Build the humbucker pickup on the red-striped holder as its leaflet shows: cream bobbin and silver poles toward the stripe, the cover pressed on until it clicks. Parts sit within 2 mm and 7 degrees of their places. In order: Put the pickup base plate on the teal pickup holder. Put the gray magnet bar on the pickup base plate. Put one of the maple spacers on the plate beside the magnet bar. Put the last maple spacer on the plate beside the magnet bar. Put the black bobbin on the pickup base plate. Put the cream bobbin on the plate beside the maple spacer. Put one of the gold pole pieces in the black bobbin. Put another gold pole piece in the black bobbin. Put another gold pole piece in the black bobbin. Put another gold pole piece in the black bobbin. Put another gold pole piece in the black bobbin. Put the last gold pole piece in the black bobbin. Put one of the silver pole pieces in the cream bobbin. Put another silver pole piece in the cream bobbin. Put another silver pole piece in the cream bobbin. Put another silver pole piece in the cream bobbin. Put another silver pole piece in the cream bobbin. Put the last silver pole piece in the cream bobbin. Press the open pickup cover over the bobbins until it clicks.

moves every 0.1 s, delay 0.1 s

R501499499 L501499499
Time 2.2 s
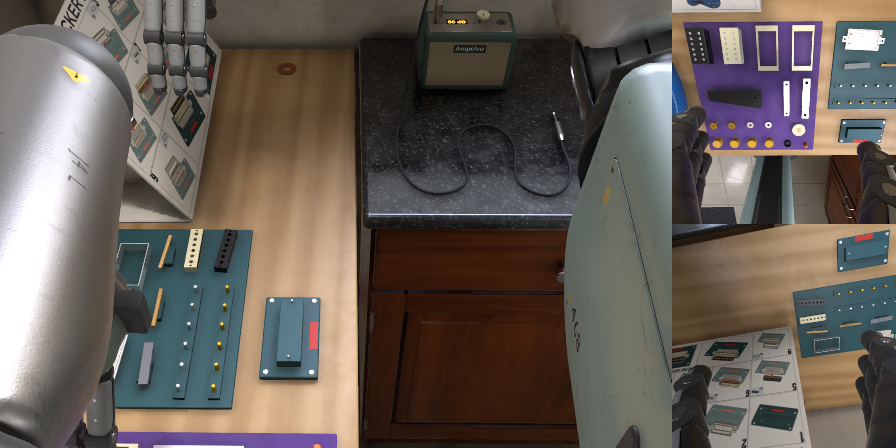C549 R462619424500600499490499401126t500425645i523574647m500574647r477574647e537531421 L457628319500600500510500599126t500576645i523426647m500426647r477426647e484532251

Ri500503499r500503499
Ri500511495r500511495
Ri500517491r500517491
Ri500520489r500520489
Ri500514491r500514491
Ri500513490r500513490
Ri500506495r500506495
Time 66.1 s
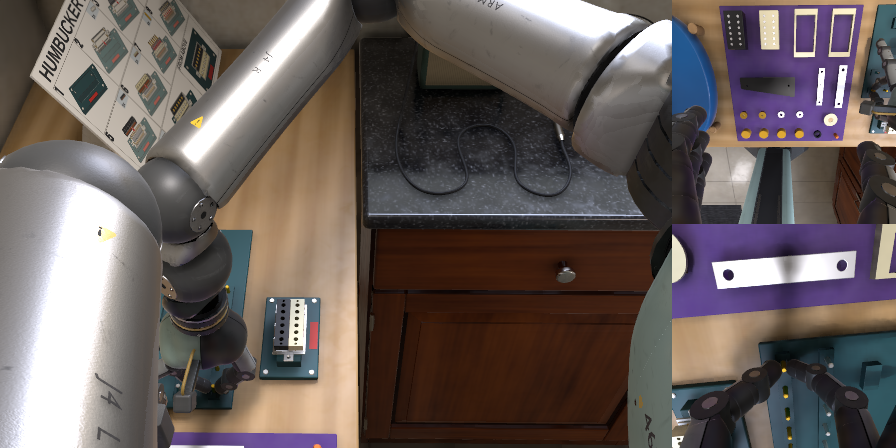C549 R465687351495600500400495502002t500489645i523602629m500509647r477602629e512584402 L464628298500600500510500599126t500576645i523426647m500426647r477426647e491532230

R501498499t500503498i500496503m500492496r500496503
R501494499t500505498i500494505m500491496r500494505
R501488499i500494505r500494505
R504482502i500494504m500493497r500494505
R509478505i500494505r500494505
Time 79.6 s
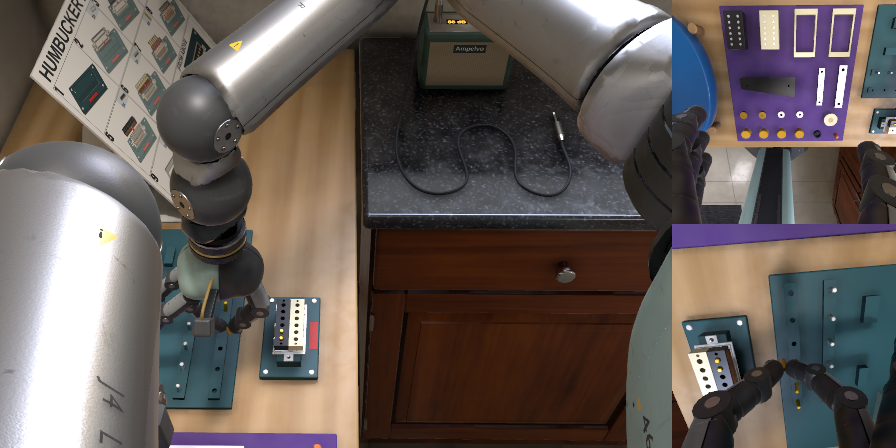C549 R471677366494600500400494502001t500490645i523593637m500509647r477593637e526580413 L464628298500600500510500599126t500576645i523426647m500426647r477426647e491533230

R521501503i500498501r500497501
R511502501
R504500499i500496502r500497501
hold
hold
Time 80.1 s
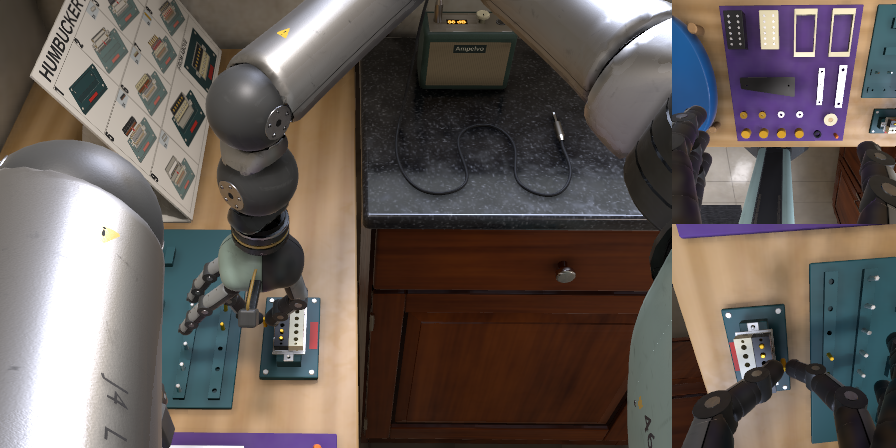C549 R480676368494600499400494501001t500490645i523589639m500509647r477587640e533580416 L464628298500600500510500599126t500576645i523426647m500426647r477426647e491533230

R506499500
R510500501501500499500
R512500501
R511500500
R507501501
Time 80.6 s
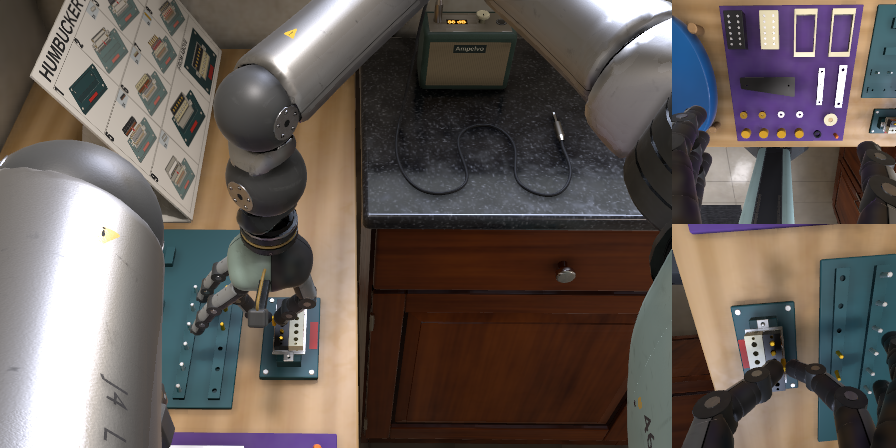C549 R483677369495600500400495501001t500490645i523587640m500509647r477586640e535580417 L464628298500600500510500599126t500576645i523426647m500426647r477426647e491533230

R503503501
R501503501
hold
R501501500
hold
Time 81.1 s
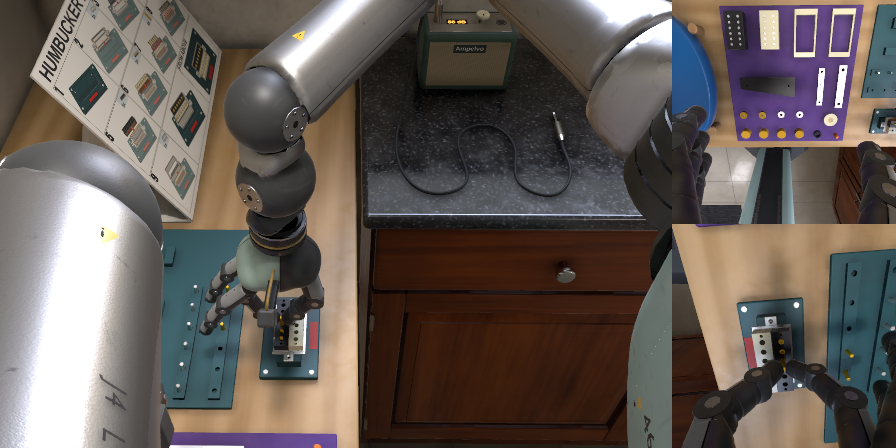C549 R485678369495600500400495501001t500490645i523587640m500509647r477586640e536581418 L464628298500600500510500599126t500576645i523426647m500426647r477426647e491533230

R501501499
hold
R501500499
hold
hold
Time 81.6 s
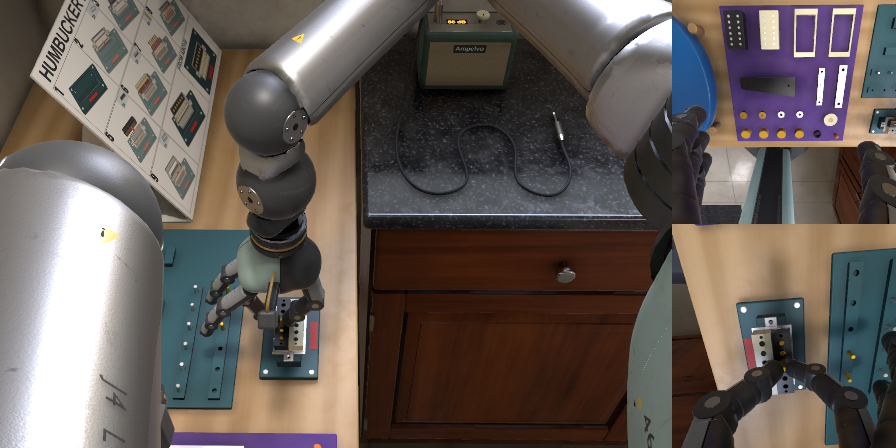C549 R485679369495600500400495501001t500490645i523587640m500509647r477586640e536581418 L464628298500600500510500599126t500576645i523426647m500426647r477426647e491533230

hold
Rt500503499m500496499
Rt500499500m500499500
Rm500501500
Rt500499500
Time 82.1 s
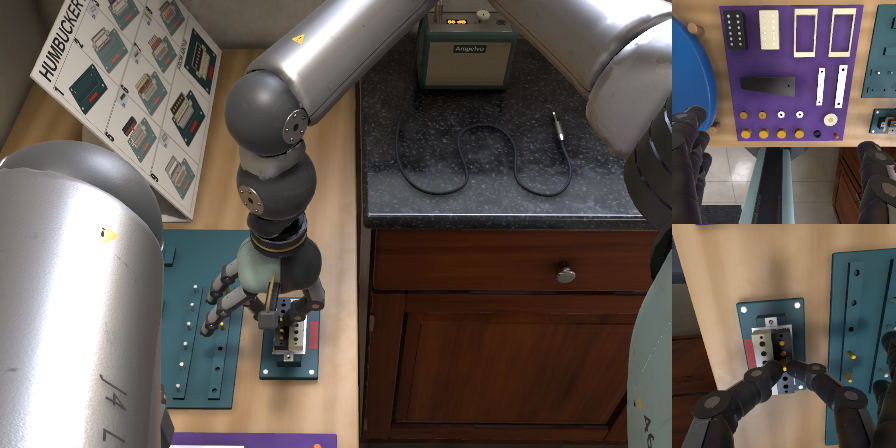C549 R485679369495600500400495501002t500490645i523587640m500509647r477586640e536582418 L464628298500600500510500599126t500576645i523426647m500426647r477426647e491533230

Rt500499500m500501500
Rt500499500m500501500
Rt500495499i500501499m500505499r500501499
Rt500494499i500508495r500508495
Ri500511492r500510494
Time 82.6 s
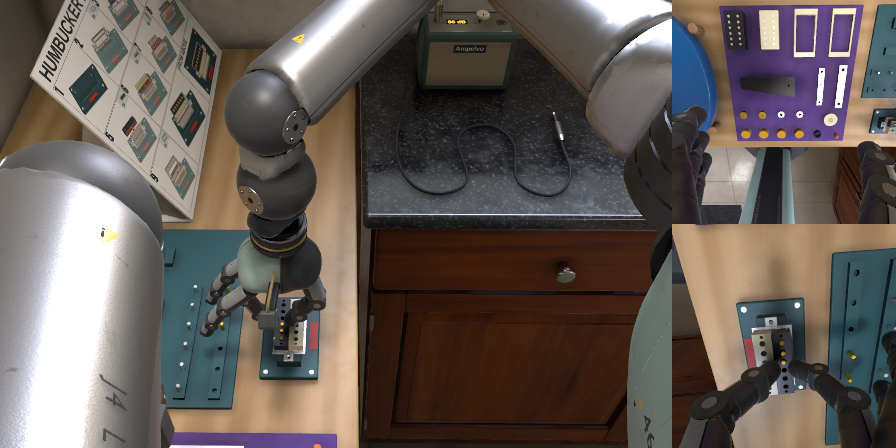C549 R485679369495600500400495501007t500487645i523587640m500512647r477587640e536581418 L464628298500600500510500599126t500576645i523426647m500426647r477426647e491533230

Rt500497500i500512492m500502500r500509494
R501497499r500508495
R501494499i500505496r500507495
R493493500i500502498r500505496
R479494502i500502498r500502498
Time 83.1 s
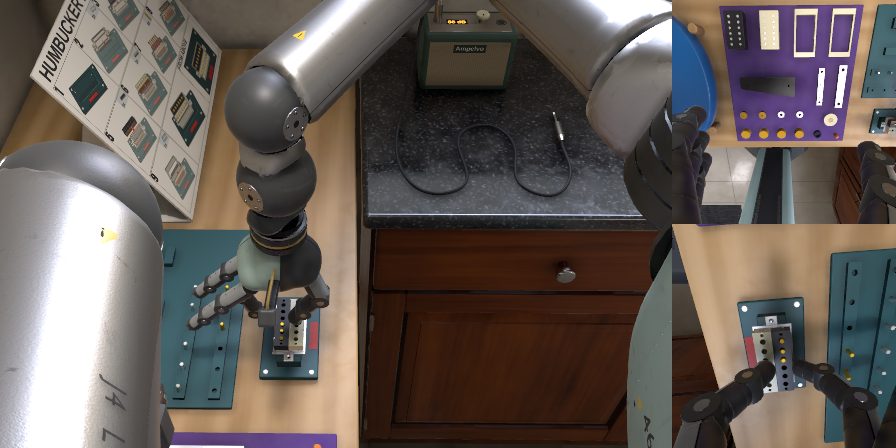C549 R485678370495600500400495501014t500483645i523601631m500515646r477601631e536581418 L464628298500600500510500599126t500576645i523426647m500426647r477426647e491533230

R467499504r500501499
R460506506r500503497e474498486
R465513505500501501500
R478517503
R491517501
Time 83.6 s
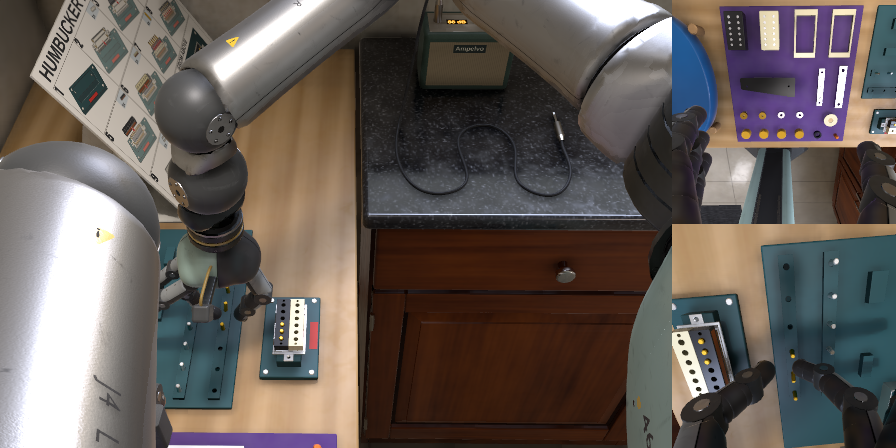C549 R467681372495600500400495502014t500483645i523602629m500515646r477600631e526581413 L463628298500600500510500599126t500576645i523426647m500426647r477426647e491532230

R498512500
R501506499
R501502499
hold
hold
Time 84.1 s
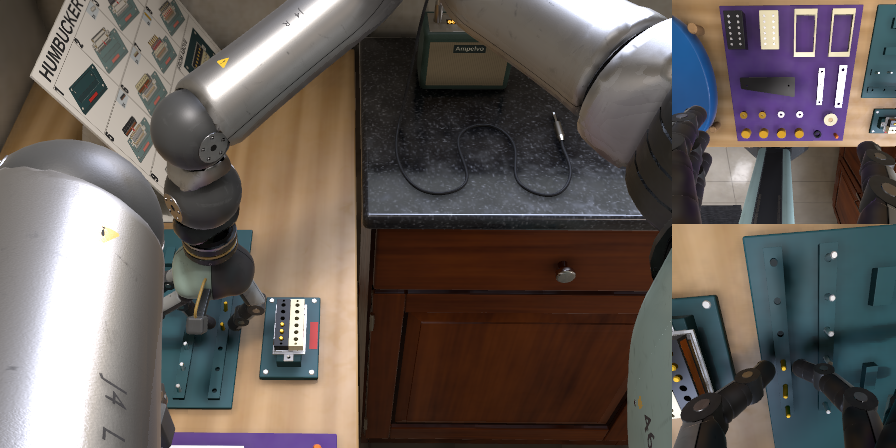C549 R465686373495600500400495502014t500483645i523602629m500515646r477600631e524583411 L464628298500600500510500599126t500576645i523426647m500426647r477426647e491532230

R501499499
Rt500503500m500497500r500502498
R501500499t500505500m500496500
Rm500495500
R501500499t500505500m500495500r500503497
Rt500505500m500495500
Rt500505500m500495500
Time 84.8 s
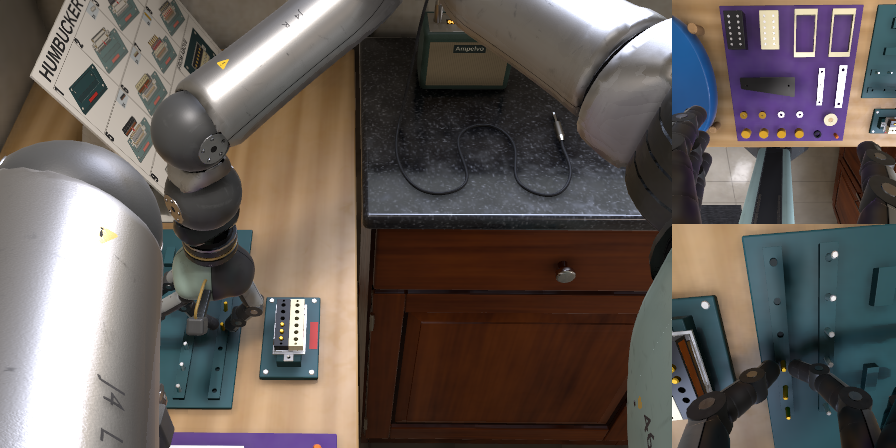C549 R465687373495600500400495502005t500487645i523602629m500511646r477599632e524584411 L464628298500600500510500599126t500576645i523426647m500426647r477426647e491532230

Rt500501500m500499500
Rt500503498i500498502m500494497r500502498
R500496499t500503498i500494505m500493496r500499501
R500491499t500505498m500492497r500497502
R504483499i500494505r500497502
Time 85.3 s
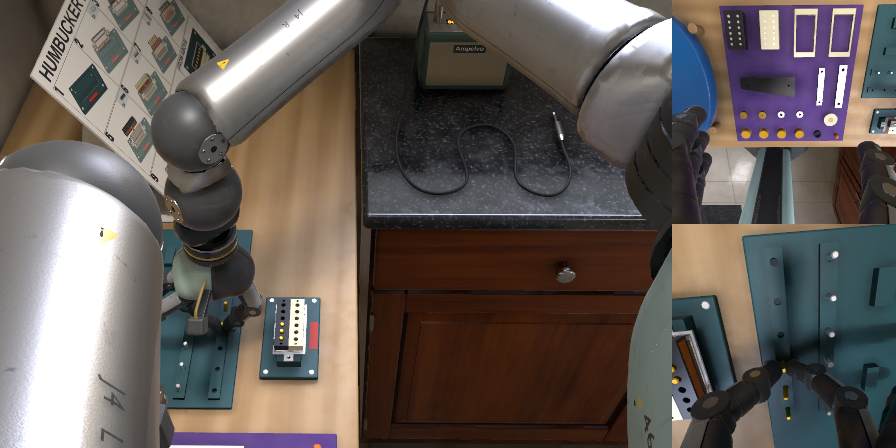C549 R465686373495600500400495502001t500489645i523601631m500508646r477598633e524584411 L464628298500600500510500599126t500576645i523426647m500426647r477426647e491532230

R509475498i500494505r500497502
R518475496500499500500i500493505r500495504
R529483495500499500500i500495503r500494504e517493509
R532491494e517496509
R526499495i500497501r500499500
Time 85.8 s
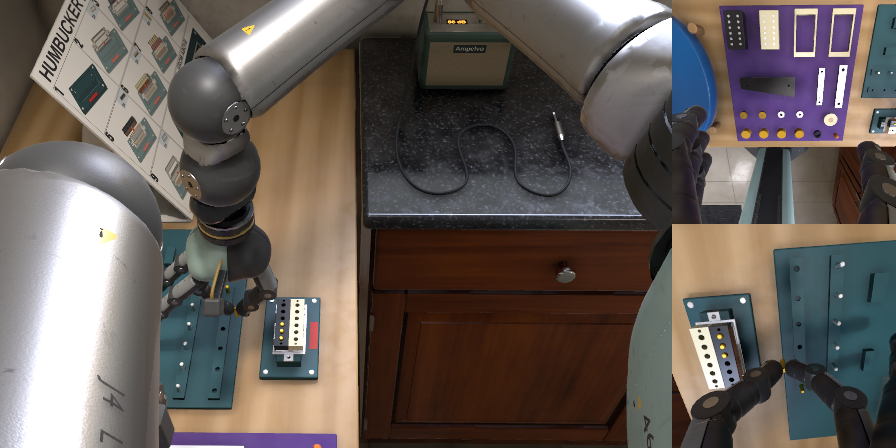C549 R473676372494600500400494501001t500490645i523591638m500508647r477593637e531580415 L464628298500600500510500599126t500576645i523426647m500426647r477426647e491533230

R516502497i500496502r500498501
R507502498r500497502
hold
hold
hold
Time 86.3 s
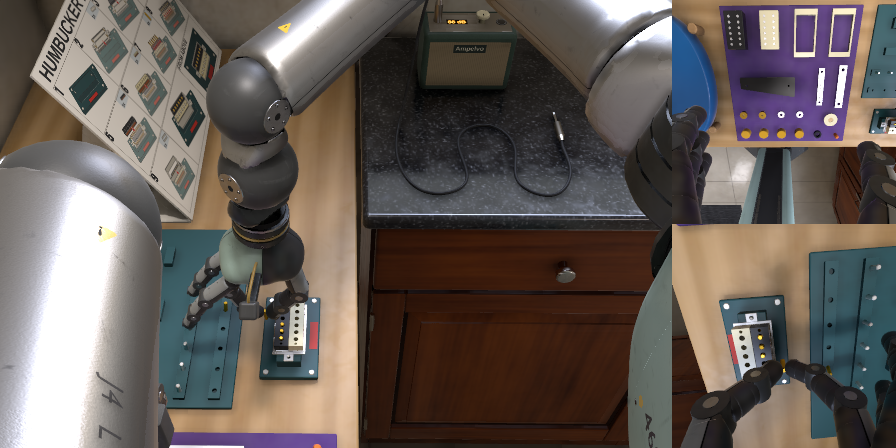C549 R480676370494600500400494501001t500490645i523587640m500508647r477588640e535580417 L464628298500600500510500599126t500576645i523426647m500426647r477426647e491532230

R505499500500499499500
R509500501500499497500
R511500501500500497500
R511500500500501497500
R507501500
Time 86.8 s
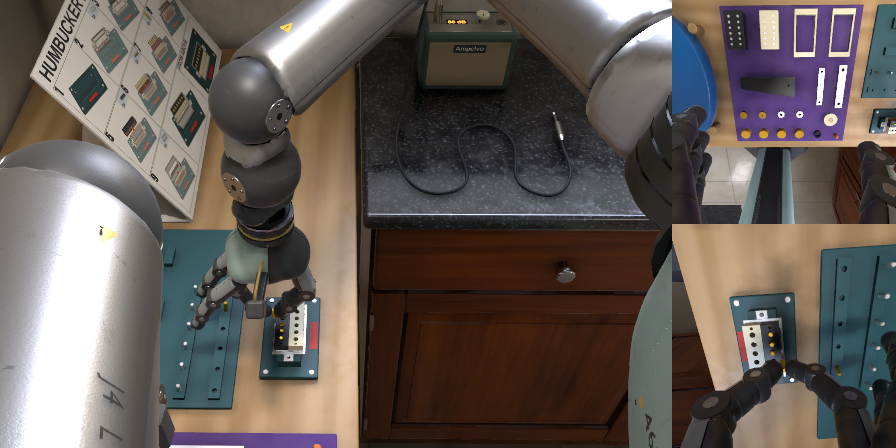C549 R483677371497600500400497501001t500490645i523587640m500508647r477587641e535580418 L464628298500600500510500599126t500576645i523426647m500426647r477426647e491532230

R503503501
R501503501
R500501501
R500500500
R501500499
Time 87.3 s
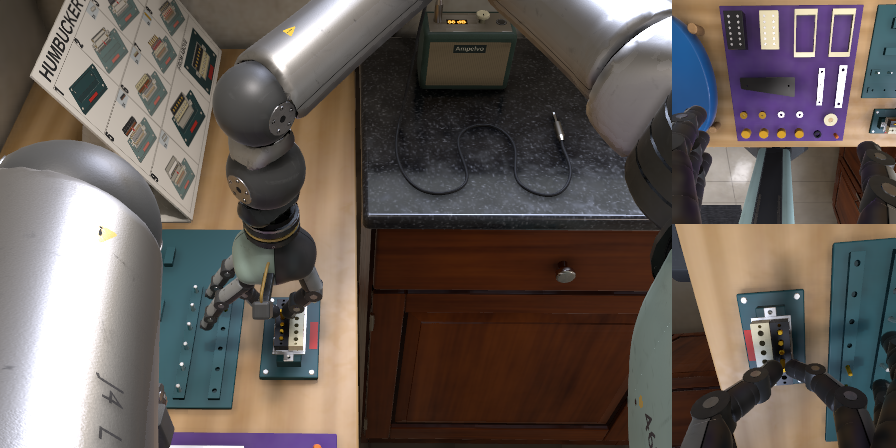C549 R485678372499600500400499501001t500490645i523587640m500508647r477586641e536581418 L464628298500600500510500599126t500576645i523426647m500426647r477426647e491532230

R501501499
R501501499
hold
hold
Rt500504499m500494498
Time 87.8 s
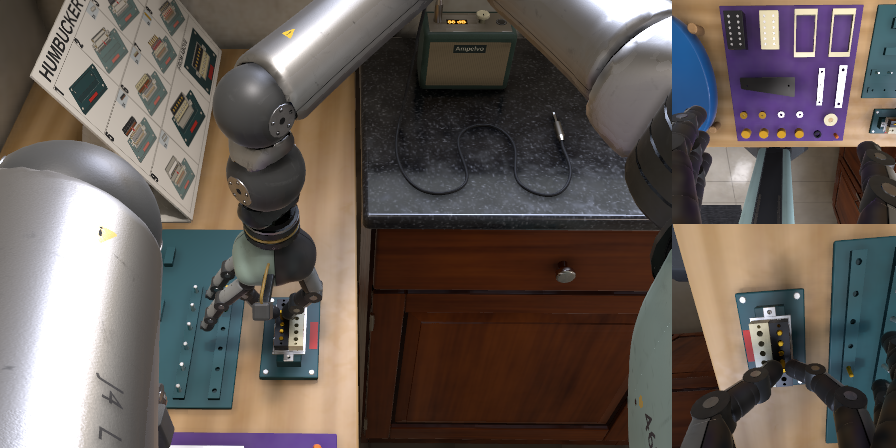C549 R485679372499600500400499501001t500490645i523587640m500508647r477586641e536581418 L464628298500600500510500599126t500576645i523426647m500426647r477426647e491532230

Rt500501499m500498499
Rt500499500m500501500
hold
Rt500499500m500501500
Rt500499500m500501500
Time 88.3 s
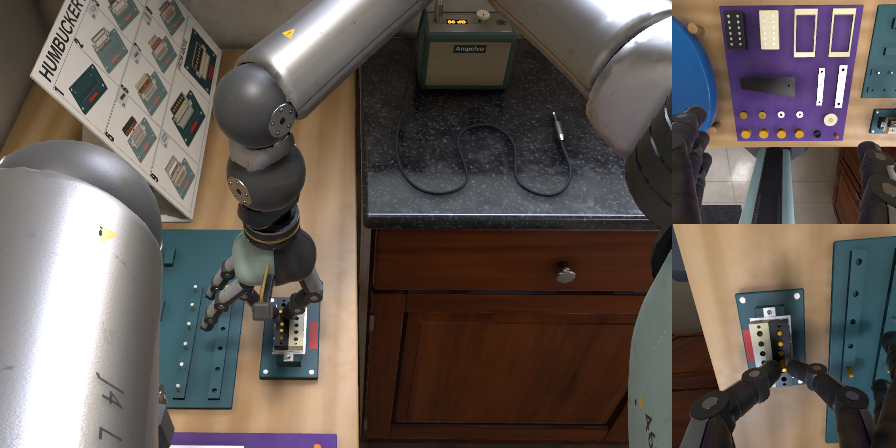C549 R485679372499600500400499501003t500489645i523587640m500510647r477586641e536581418 L464628298500600500510500599126t500576645i523426647m500426647r477426647e491532230

Rt500496500m500503500
Rt500495500i500505497m500505500r500505497
Ri500509494r500510493
Ri500510493r500512492
Ri500509494r500511492
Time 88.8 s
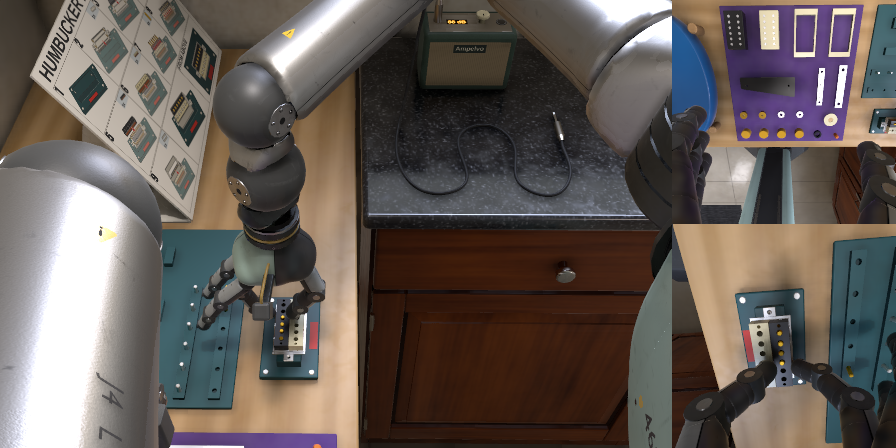C549 R485679372499600500400499501012t500484645i523592637m500514647r477592637e536581418 L464628298500600500510500599126t500576645i523426647m500426647r477426647e491532230

Ri500507495r500508494
Ri500505496
R501496499i500504497r500502498
R499494500
R487493505500500501500r500501499
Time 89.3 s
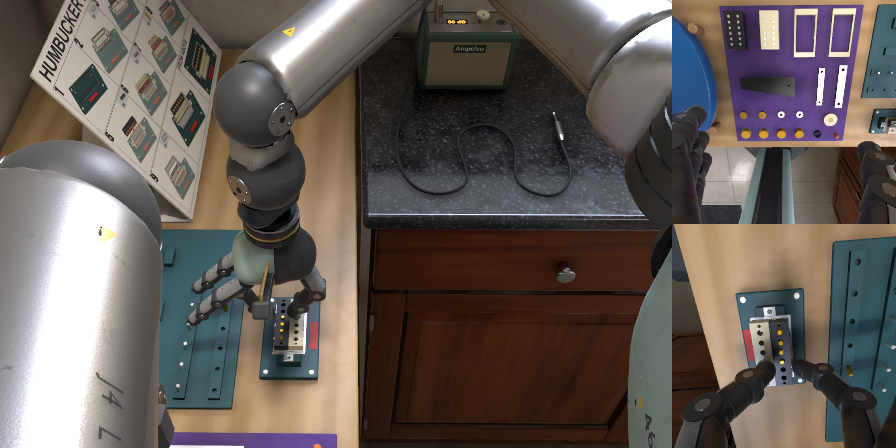C549 R484678372499600500400499501014t500483645i523602630m500515647r477602630e536581418 L464628298500600500510500599126t500576645i523426647m500426647r477426647e491532230

R474495510500500502500
R465502514500500502500e484498492
R462509515500500503500e482500490
R471515512501501503500
R485517506
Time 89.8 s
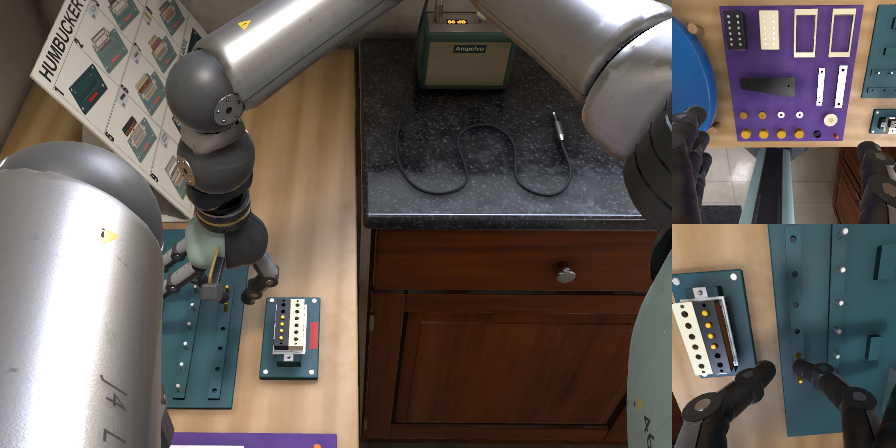C549 R468680379496600499400496502014t500483645i523603629m500515647r477602629e530580415 L464628298500600499510500599126t500576645i523426647m500426647r477426647e491533230

R494514502
R500510500500500501500
R501505499
hold
R501499499
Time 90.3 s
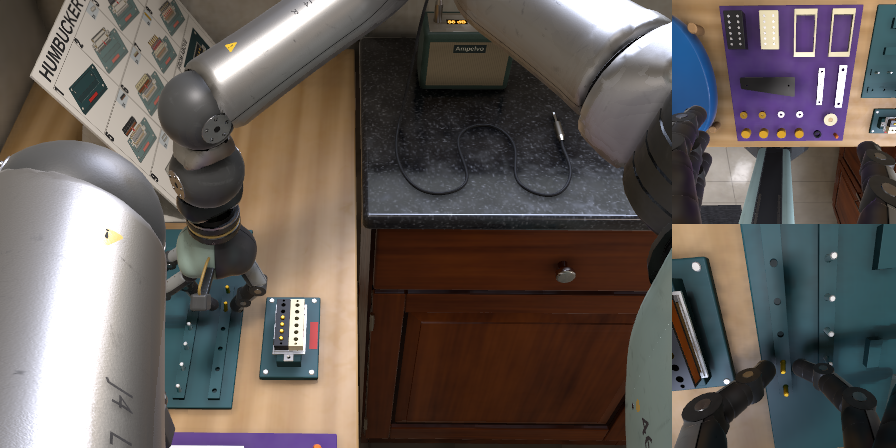C549 R465686380494600500400494502014t500483645i523603629m500515647r477602629e528583414 L464628298500600500510500599126t500576645i523426647m500426647r477426647e492533230

hold
hold
R501499501
R501499502t500503500m500497500
R502500501t500506500m500494500
hold
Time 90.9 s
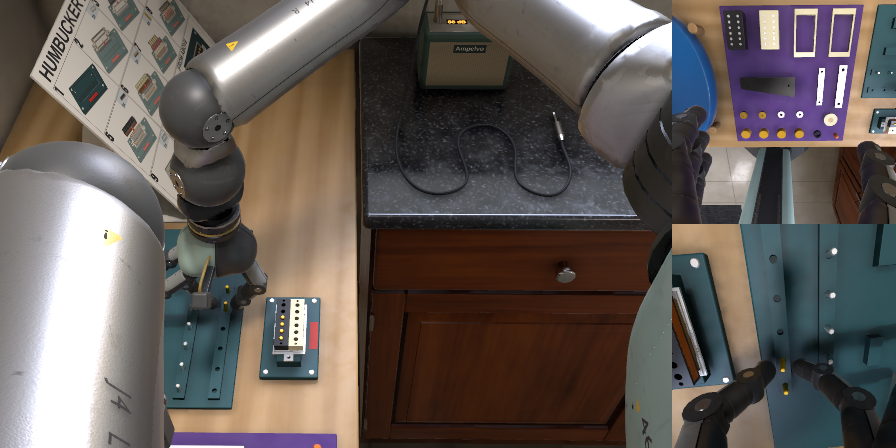C549 R466686381494600500400494502012t500484645i523603629m500514647r477602629e528583414 L464628298500600500510500599126t500576645i523426647m500426647r477426647e492533230

R501500499t500506500m500493500
Rt500506499m500493499
Rt500503499m500497499
Rt500503498i500499501m500494497r500499501
Rt500504498i500496503m500492496r500495504
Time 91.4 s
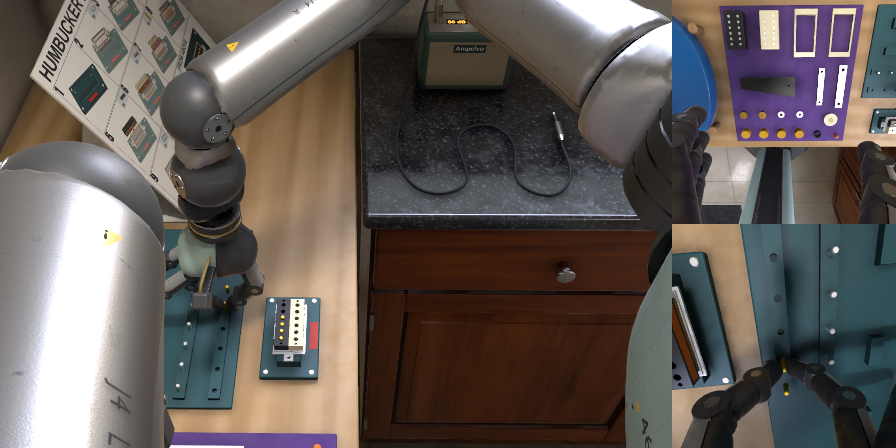C549 R466687381494600500400494502002t500490645i523603629m500509648r477602629e528584414 L464628298500600500510500599126t500576645i523426647m500426647r477426647e492533230

Rt500505498i500494505m500491496r500494505
R501499498i500494505r500494505
R500498496i500494505r500494505
R500493496i500494505r500494505
R502487497
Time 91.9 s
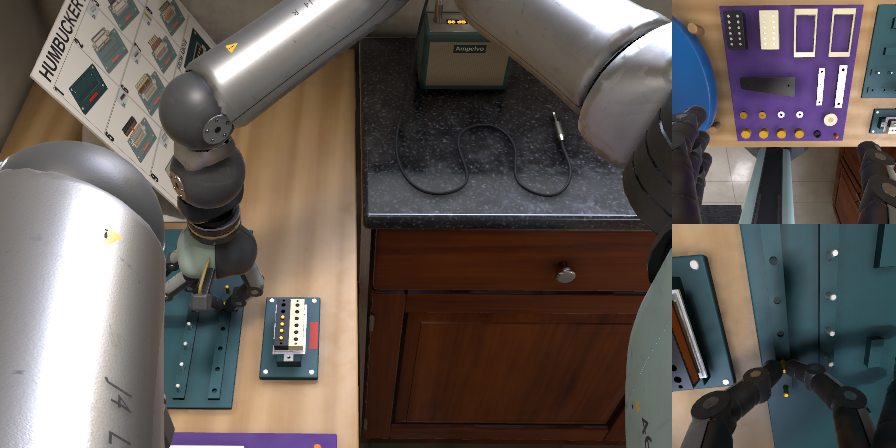C549 R466686380494600500400494502001t500490645i523595635m500508647r477595635e528584414 L464628298500600500510500599126t500576645i523426647m500426647r477426647e492533230

R507478496i500499501r500498501
R513473493500499500500r500501499
R524478489
R532488485
R528496486
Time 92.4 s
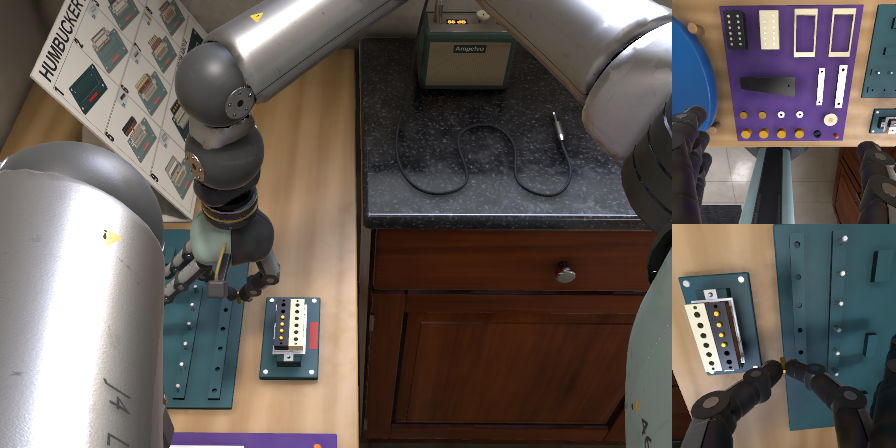C549 R473676376494600500400494501001t500490645i523593637m500508647r477590639e533581416 L464628298500600500510500599126t500576645i523426647m500426647r477426647e492533230

R520501490
R510502494e501498501
R504500497
hold
hold
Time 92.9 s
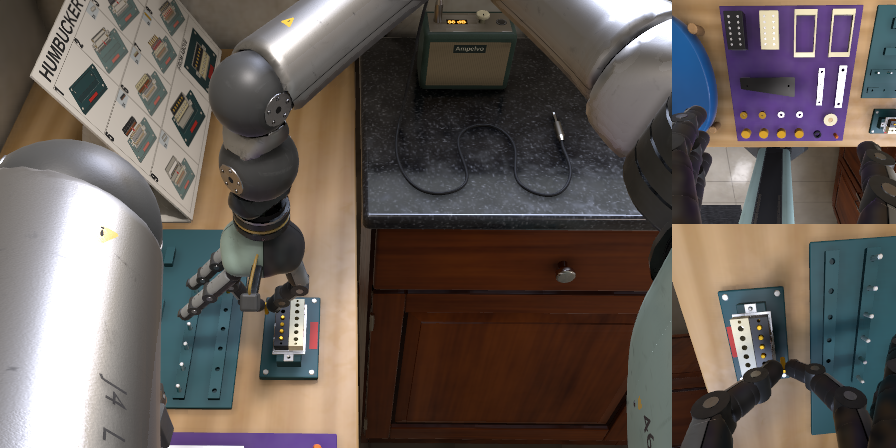C549 R480676373494600500400494501001t500490645i523593637m500508647r477590639e536580418 L464628298500600500510500599126t500576645i523426647m500426647r477426647e491533230

R505499501501499499500
R509500502501500497500
R511500501501500496500
R510500501501500497500
R506501501501500498500
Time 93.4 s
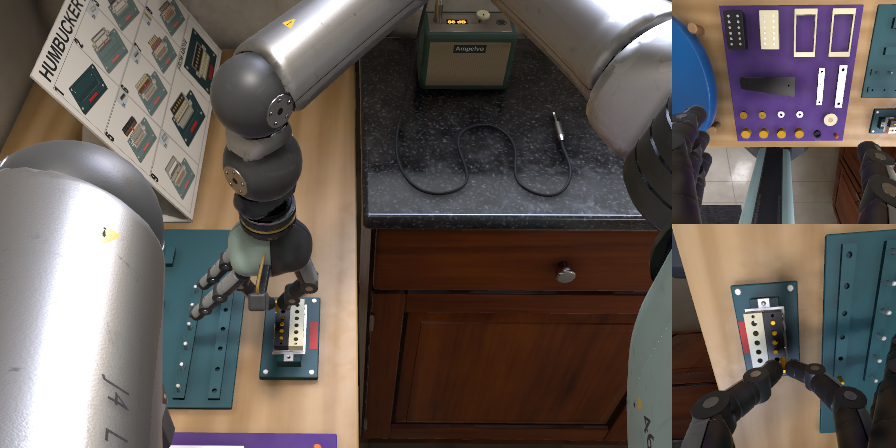C549 R484677374499600501400499501001t500490645i523593637m500508647r477590639e536580418 L464628298500600500510500599126t500576645i523426647m500426647r477426647e491533230

R503503501
R501503501
hold
R501501500
hold
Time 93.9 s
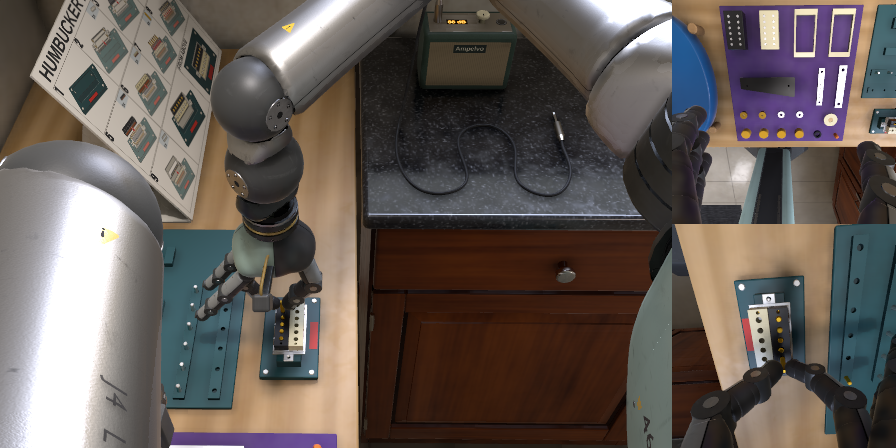C549 R485678375500600502400500501001t500490645i523593637m500508647r477590639e536581418 L464628298500600500510500599126t500576645i523426647m500426647r477426647e491533230

R501501499
R501501499
hold
hold
hold
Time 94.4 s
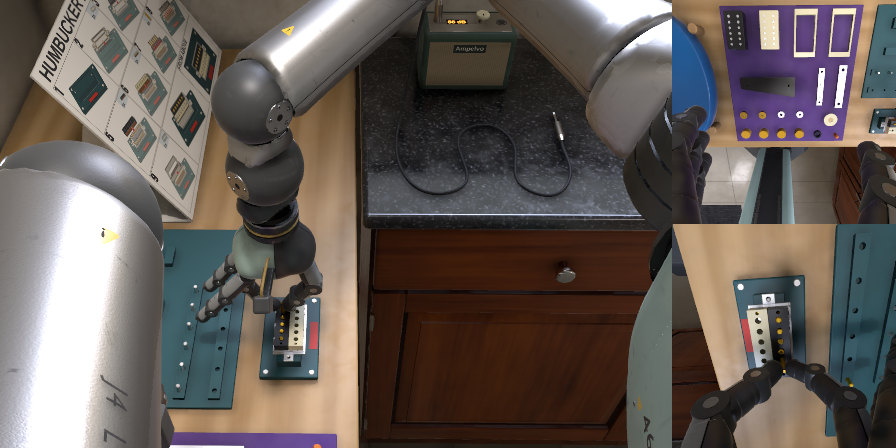C549 R485679375500600502400500501001t500490645i523593637m500508647r477590639e536581418 L464628298500600500510500599126t500576645i523426647m500426647r477426647e491533230

Rt500502499m500496498r500502499
Rt500501500m500499500r500501500
Rt500499500m500501500
Rt500499500
Rt500498500m500501500
hold
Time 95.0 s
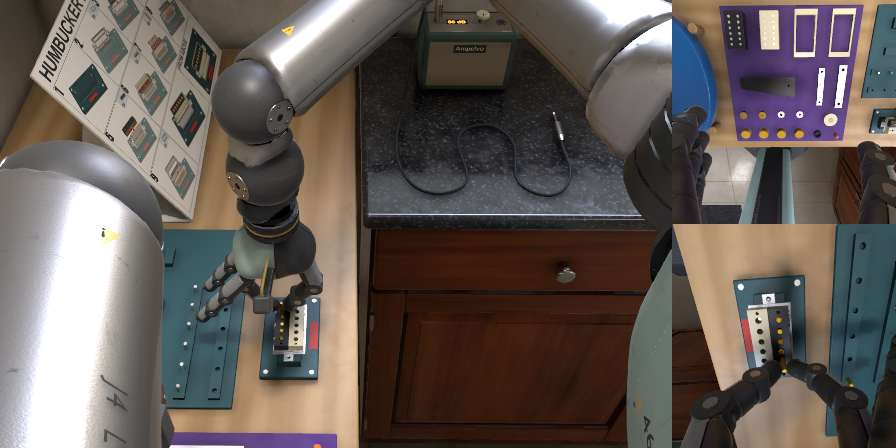C549 R485679375500600502400500501003t500489645i523593637m500510647r477590639e536581418 L464628298500600500510500599126t500576645i523426647m500426647r477426647e491533230

Rt500495500m500505500
Rt500495500i500505496r500507495
Rm500504499r500505496
Rr500510492
Ri500504497r500509493
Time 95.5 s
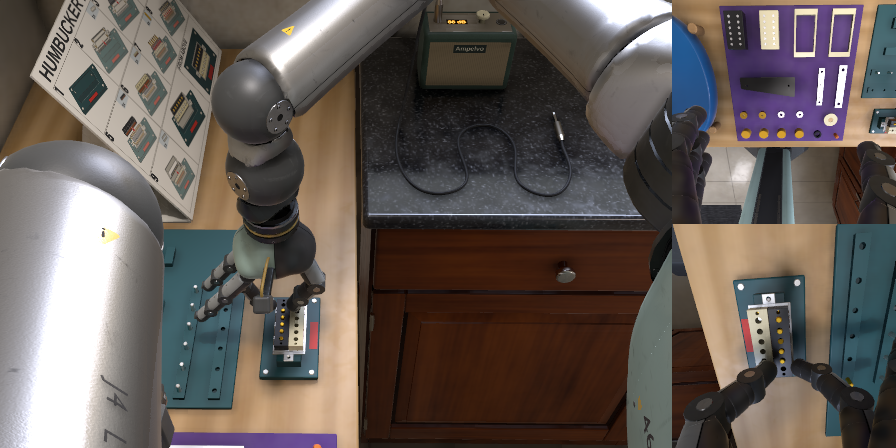C549 R485679375500600502400500501012t500484645i523595636m500514647r477593637e536581418 L464628298500600500510500599126t500576645i523426647m500426647r477426647e491533230

Ri500504497
R501497499i500504497r500504496
R501495499i500504496
R496494502i500504496r500503497
R487494508500500501500i500503497
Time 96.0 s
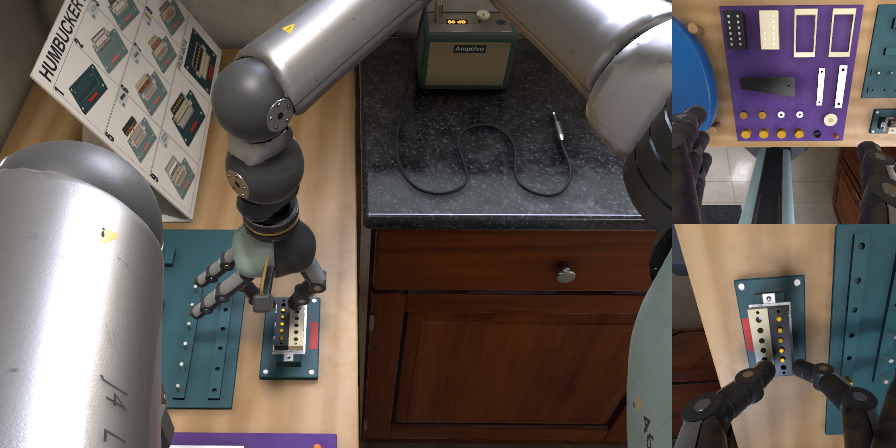C549 R485678375500600502400500501014t500483645i523599632m500515646r477599632e537581418 L464628298500600500510500599126t500576645i523426647m500426647r477426647e491533230

R478496514499500502500r500504496
R471498518499500503500r500504496
R470503519500501503500
R472509518500501503500e487501493
R480514512
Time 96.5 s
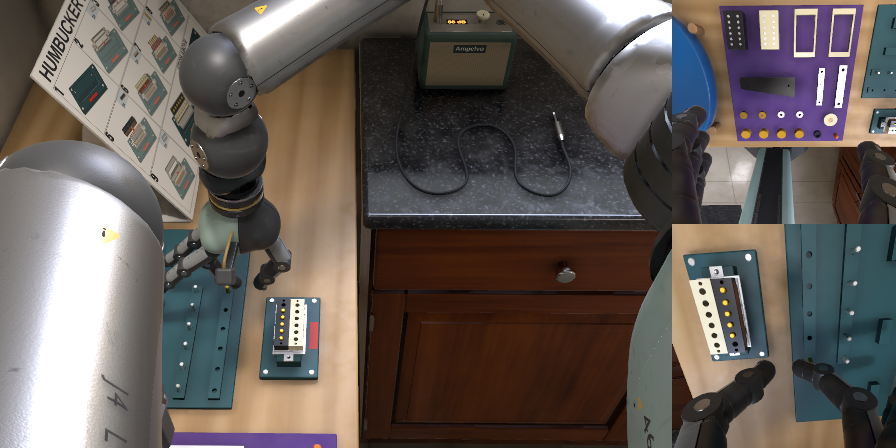C549 R472678383497600500400497502014t500483645i523602629m500515646r477599632e534581417 L464628298500600500510500599126t500576645i523426647m500426647r477426647e491533230

R488514507500500502500
R496513503
R500511501
R501507499
hold
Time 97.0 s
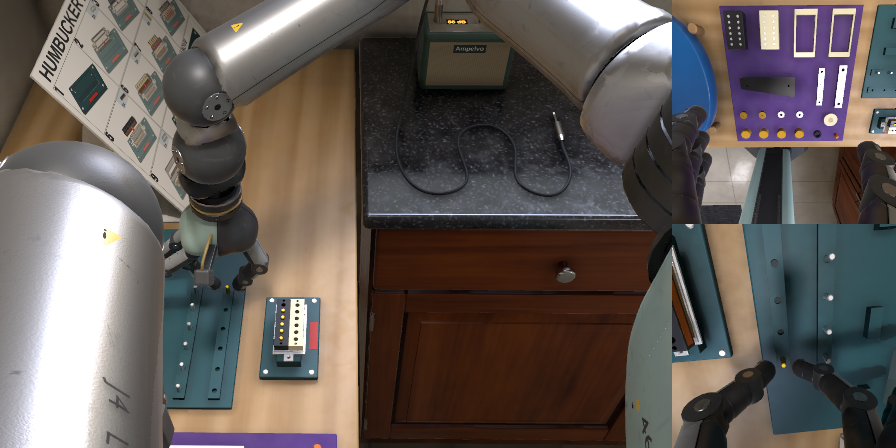C549 R466685387495600500400495502014t500483645i523602629m500515646r477599632e531583415 L464628298500600500510500599126t500576645i523426647m500426647r477426647e491533230

hold
hold
R501500500t500504500m500497500r500503497
Rt500506500m500495500
R501500499
Rt500506500m500495500
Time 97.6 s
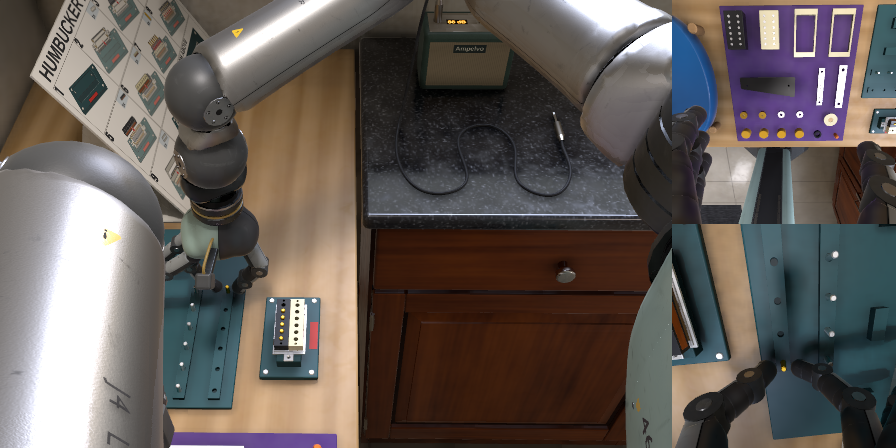C549 R466686387494600500400494502010t500485645i523602629m500513647r477599633e531584415 L464628298500600500510500599126t500576645i523426647m500426647r477426647e491533230

Rt500506500m500495500
R501499499t500506500m500495500
Rt500502498m500496498
R501498499t500504497i500496504m500493496r500501499
R501494499i500494505m500492496r500499501
